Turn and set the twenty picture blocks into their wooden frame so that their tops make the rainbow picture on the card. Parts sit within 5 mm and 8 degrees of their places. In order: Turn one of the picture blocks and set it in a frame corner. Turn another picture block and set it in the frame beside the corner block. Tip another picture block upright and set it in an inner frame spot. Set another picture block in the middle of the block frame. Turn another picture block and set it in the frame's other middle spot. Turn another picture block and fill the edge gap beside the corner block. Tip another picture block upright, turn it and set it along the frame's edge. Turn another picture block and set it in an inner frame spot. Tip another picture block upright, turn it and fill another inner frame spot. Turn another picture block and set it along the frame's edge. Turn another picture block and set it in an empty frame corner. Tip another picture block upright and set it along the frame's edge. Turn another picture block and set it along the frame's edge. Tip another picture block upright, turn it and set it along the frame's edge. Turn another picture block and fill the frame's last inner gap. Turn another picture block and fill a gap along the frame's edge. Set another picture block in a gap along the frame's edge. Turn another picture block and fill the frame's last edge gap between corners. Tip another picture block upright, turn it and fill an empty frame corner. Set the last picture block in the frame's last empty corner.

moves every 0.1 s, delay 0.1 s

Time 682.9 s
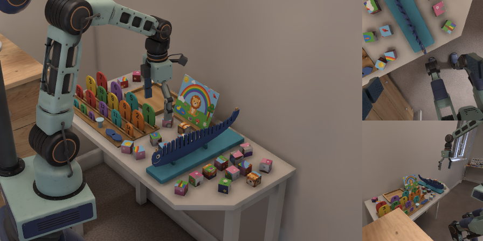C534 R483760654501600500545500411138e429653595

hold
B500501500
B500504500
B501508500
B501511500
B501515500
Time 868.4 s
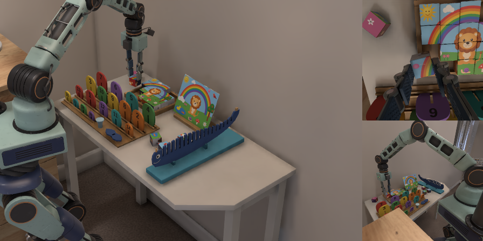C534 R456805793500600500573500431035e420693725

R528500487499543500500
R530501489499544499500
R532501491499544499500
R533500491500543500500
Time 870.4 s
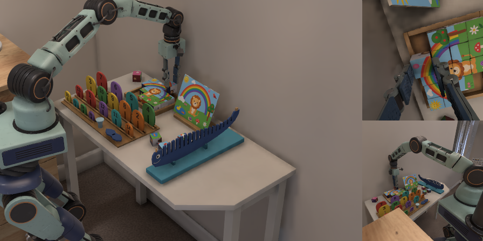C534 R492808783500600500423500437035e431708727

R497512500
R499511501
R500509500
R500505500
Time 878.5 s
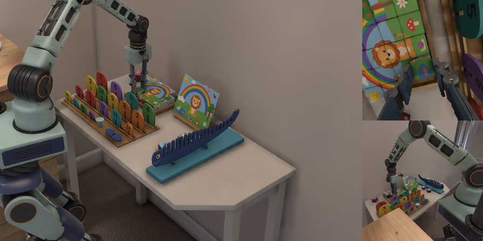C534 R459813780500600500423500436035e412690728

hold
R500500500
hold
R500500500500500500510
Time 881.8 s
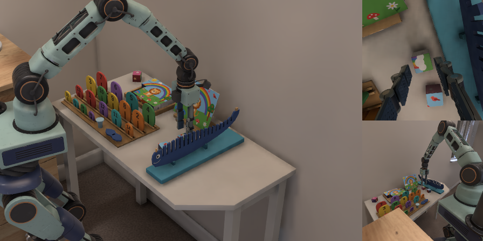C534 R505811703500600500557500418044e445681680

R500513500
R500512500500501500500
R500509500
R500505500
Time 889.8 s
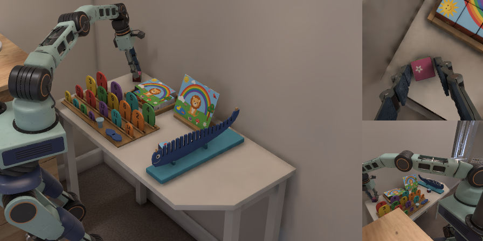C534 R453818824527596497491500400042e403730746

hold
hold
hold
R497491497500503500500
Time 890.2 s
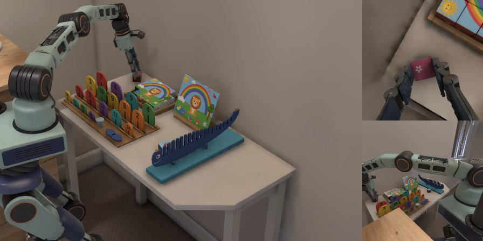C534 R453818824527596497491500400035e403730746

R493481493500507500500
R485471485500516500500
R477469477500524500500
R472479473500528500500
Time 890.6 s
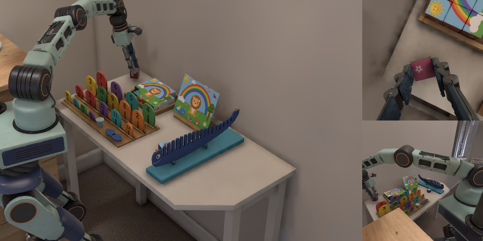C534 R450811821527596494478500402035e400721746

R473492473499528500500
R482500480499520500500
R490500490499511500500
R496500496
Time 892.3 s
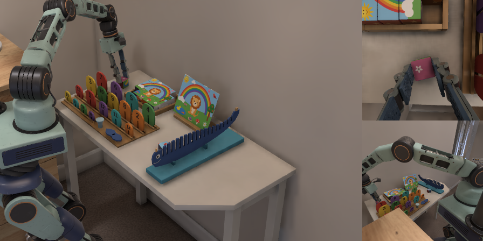C534 R439817809523596484442501419035e392716746

hold
R499501500500500500510
R499501500500500500509
R500500500
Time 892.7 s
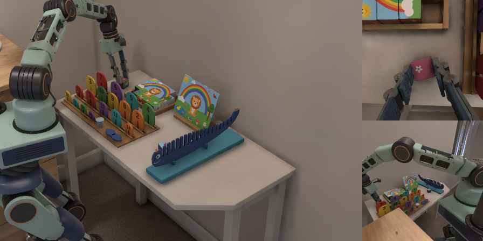C534 R439818810523596485442501419037e392716746

hold
hold
R501496500501500502500
R502492499504500506500
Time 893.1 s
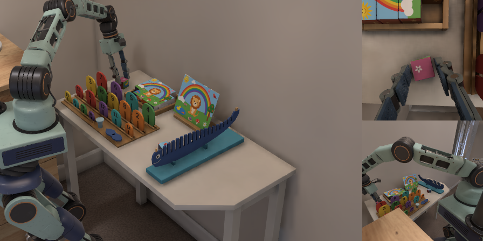C534 R439818810522596485442501419044e392716746

R504486497509500513500
R507482495514500519500
R509486494517500524500e547467472
R509493493519501527500e556480470
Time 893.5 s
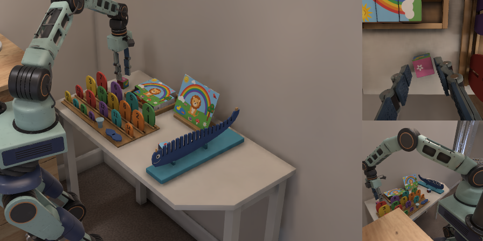C534 R441812808501600500442501419044e401705740

R509498493519501528500
R509500494520500528500
R508501495519500526500
R508501495517500523500
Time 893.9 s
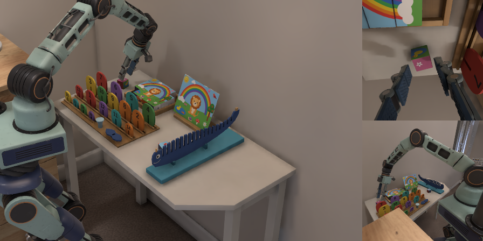C534 R445812805463589527441500419044e426701727

R506500497512500516500
R503501498506501509500
R500501500503501504500
hold
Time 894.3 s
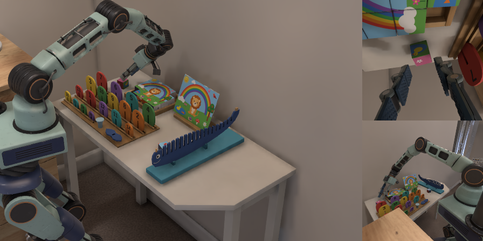C534 R447812804446575539441500419044e441709719

hold
R500500500
hold
R500504500499499500500
R500509500
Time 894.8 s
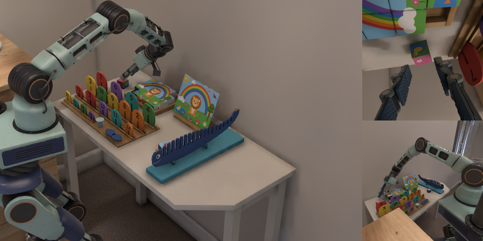C534 R447812804446574540441500419044e442709718

R499516500500499500500
R500519500
R500519500
R500516500
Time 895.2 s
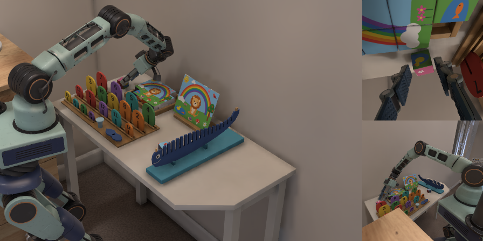C534 R447819804446574539442500419044e443714720

R500510500
R501506500
hold
hold
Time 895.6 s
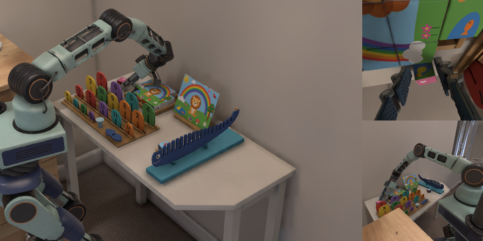C534 R447823804446574539442500419044e443718720

R500500499500500500481
hold
R500500500
hold
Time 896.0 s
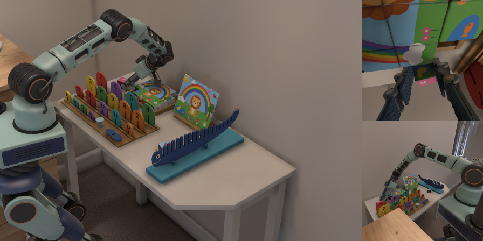C534 R447823803446574539442500419035e444718720

hold
hold
R500495500499499498500
R500489501497499496500
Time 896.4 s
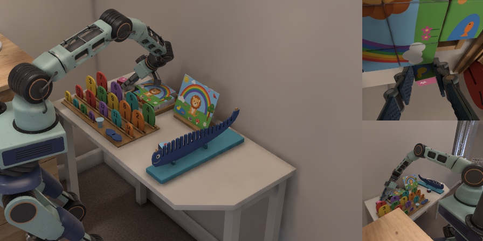C534 R447823803446575539442500419035e443718720

R500480502492498490500
R501473502488496483500
R501468503485495477500
R501469504484495475500
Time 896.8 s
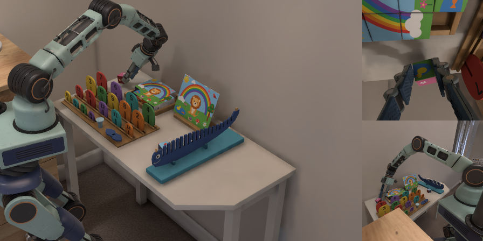C534 R448814804460587527445500416035e435708724

R501476504483495474500
R502485504484495473500
R502493504484495472500
R502498504485495473500
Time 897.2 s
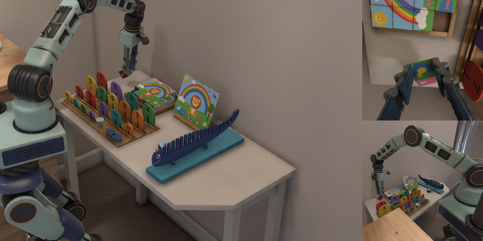C534 R448804806495600503451500413035e413700733

R501502503486495472500
R501502503486495471500
R501502503486495471500
R502503503487495472500
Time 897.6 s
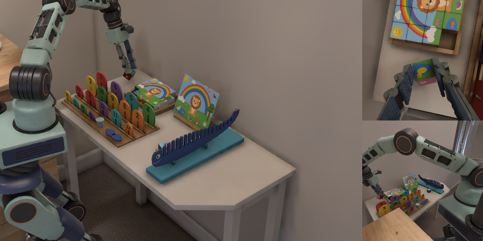C534 R449804808536592483458500409035e393708743

R502504502489495474500
R502503502491495477500
R501502501494497485500
R501501500497499492500
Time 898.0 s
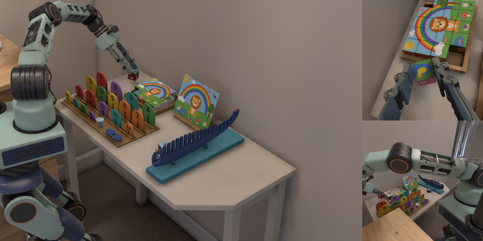C534 R449805809566570474464500407035e378724748

hold
R500501500
hold
hold
R499506500
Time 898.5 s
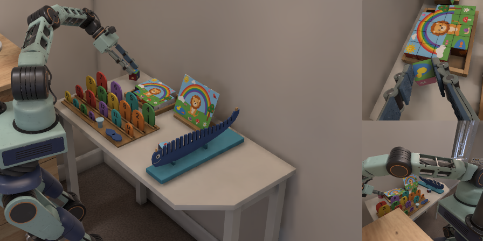C534 R449806809570567473464500407035e376728749

R499512500
R500516500
R500518499
R500518499
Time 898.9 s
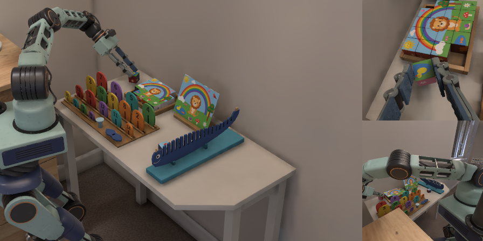C534 R449810809569567473464500407035e376731749

R500517500
R500512501
R500507500
hold
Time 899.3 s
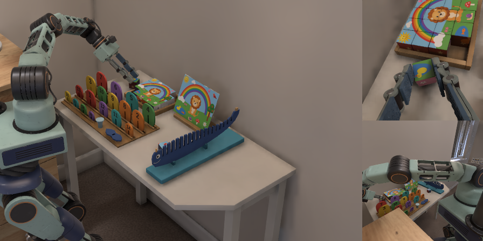C534 R449817809569567473464500407035e377736750

R499501500
hold
hold
R499501500500500500510
R500501500500500500509
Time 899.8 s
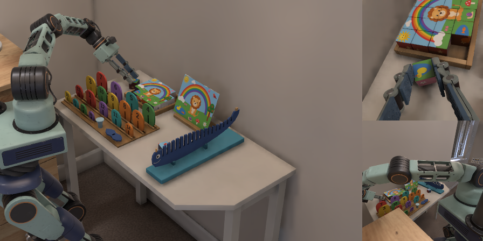C534 R449817809570567473464500407035e377736750

R500501500
hold
R500499500500498501500
R500497500501496502500
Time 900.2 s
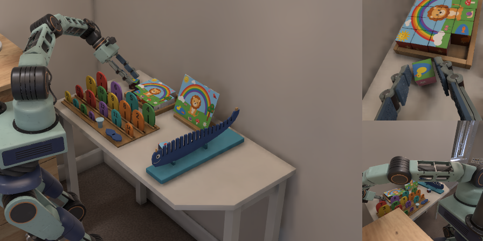C534 R449817809570567473464500407044e377736750

R500494499501490505500
R501493498502483509500
R501491496502477513500
R502490495501472516500
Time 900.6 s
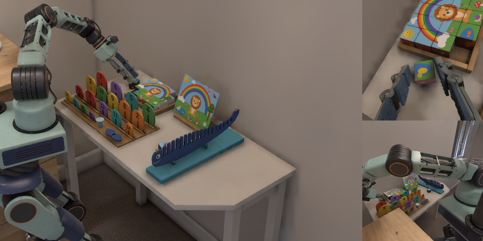C534 R449816808568572485479499402044e373722748

R502491496500468519500
R502495497498466520500
R503497498495465519500
R504498500493466518500
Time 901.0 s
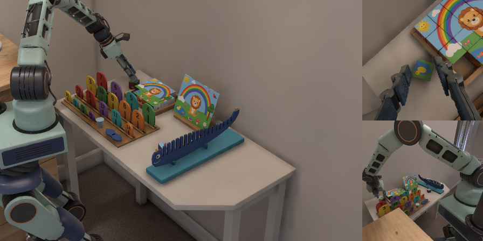C534 R450812806547587511525499403044e385696738

R504497501491466517500
R504498501489466516500
R504499502487466515500
R504500502486468512500
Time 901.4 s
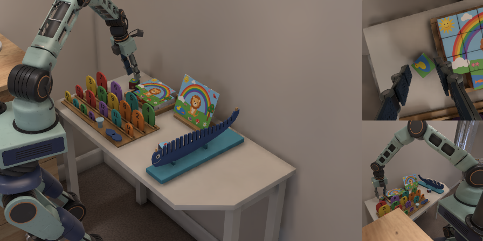C534 R451811806518597515569499428044e413692729

R503501501488472509500
R501501501492481506500
R501501500496490503500
R500501500498496501500
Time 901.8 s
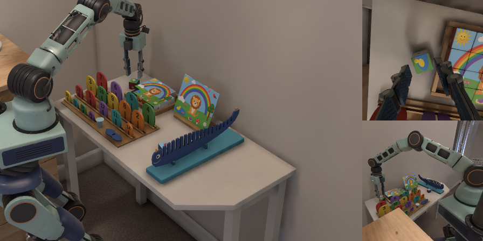C534 R453811807501600501592500461044e425706730

hold
hold
R500501500
R500506500
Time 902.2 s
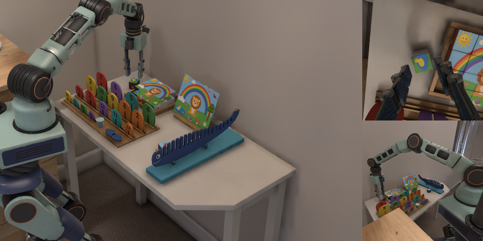C534 R453811807500600500593500464044e425708731

R499511500
R499513500
R499512500
R500508501
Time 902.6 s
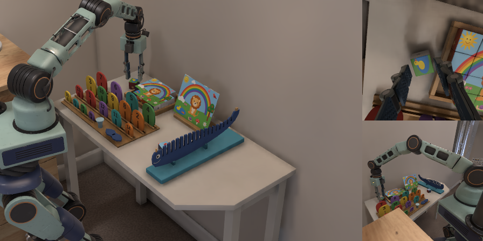C534 R452816807500600499593500464044e425710732

R500505500
R500502500
hold
R500500500500500500481
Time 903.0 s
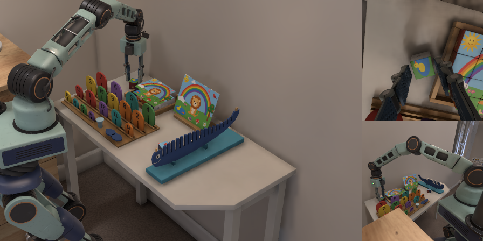C534 R452817807500600500593500464044e425711732

hold
hold
hold
hold
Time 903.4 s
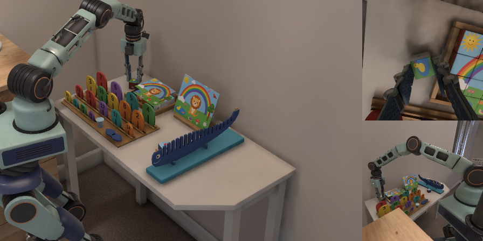C534 R452817807500600500593500464035e425711732

hold
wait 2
R500490499500503500500
R500478497500509500500
R500467493500521499500
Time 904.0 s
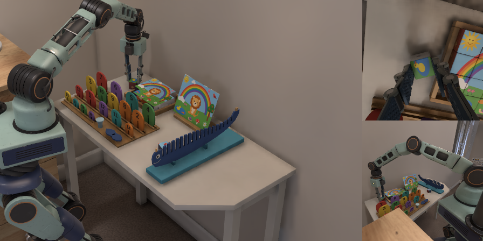C534 R452816807500600500593500462035e425710732

R500464489499532500500
R499476486499540500500
R500492485500544500500
R500500485500546500500
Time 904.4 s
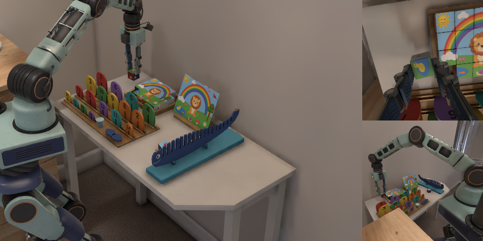C534 R452803803500600500568500427035e422699728

R500499485499546500500
R499500485499546500500
R500500485499546499500
R500500484499547499500
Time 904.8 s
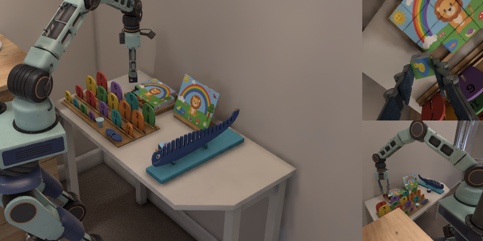C534 R452803796500600500505500400035e417692727

R500500484500546500500
R499500485500542500500
R500500488499538500500
R499504492499525500500
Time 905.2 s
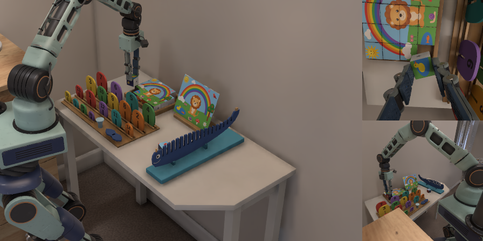C534 R452803789500600500441500419035e412687725

R500507496500514500500
R500505498500506499500
hold
R500500500
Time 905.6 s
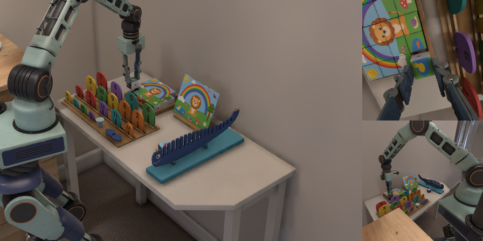C534 R452805787500600500422500437035e410687726

hold
R500501500
R500504500501499501500
R501507499
R503511499
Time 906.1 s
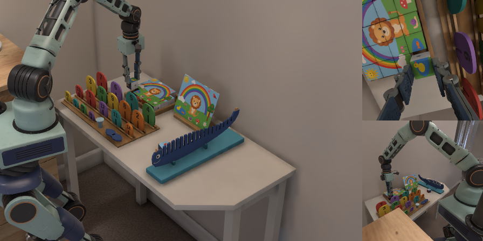C534 R452806787500600500423500436035e410687726

R504512500
R503513500
R501511500
R500510500
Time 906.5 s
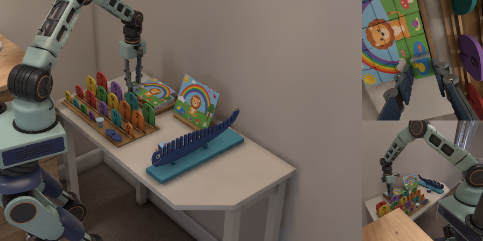C534 R453811787500600500423500436035e412690728

R500509500
R500506500
hold
hold
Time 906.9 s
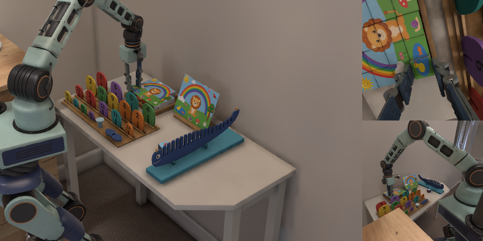C534 R453814787500600501423500436035e413692729

R500500501500500500510
R500500501500500500509
hold
hold
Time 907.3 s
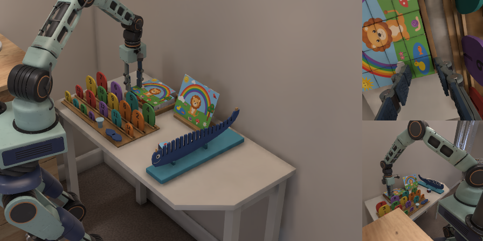C534 R453814787500600501423500436044e413692729

R500498499500499500500
R501491496500497500500
R503480491500493500500
R508463479500482500500
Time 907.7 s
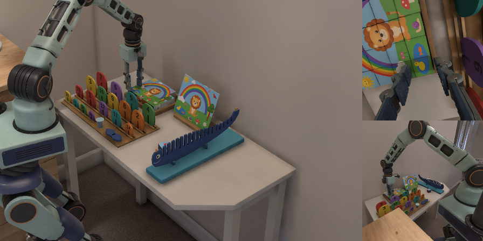C534 R454812786500600501425501434044e413691728

R512450466500471501500
R516455456500463501500
R517469451500459500500
R518485450500457500500
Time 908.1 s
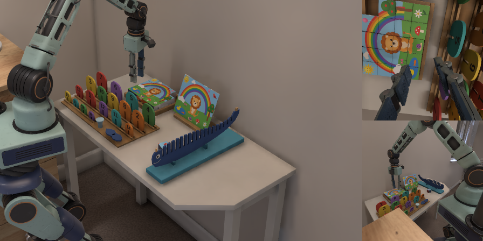C534 R459794771500600501462501408044e414677714

R518495449500456501500
R518500450499456501500e517488465
R518500450500456500500
R518500449500456500500
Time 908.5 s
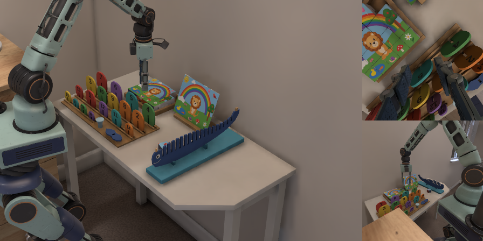C534 R467791749499600501526501404044e420669698

R518501450500457500500
R518500450500456500500
R517500450500456500500
R517500450500457500500
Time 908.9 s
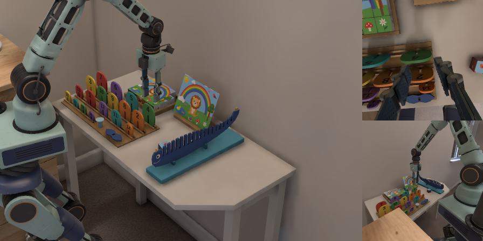C534 R475791726499600501580501440044e425665683

R518502450500457500500
R518506450500456500500
R517514451500456500500
R516532455500460500500
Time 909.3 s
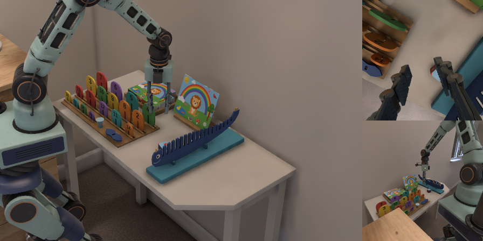C534 R482793705499600501600501500044e428664669

R514547462500466499500
R509543474500477499500
R504527487500488499500
R501511496
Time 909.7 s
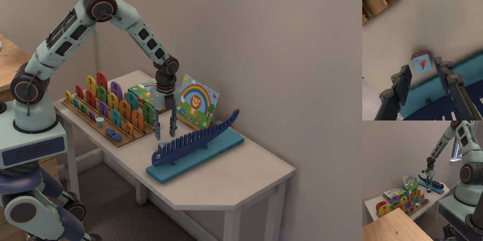C534 R487810690499600501591500542044e439672660

R500503499500499500500
hold
R500500500
R500501500
R499505499
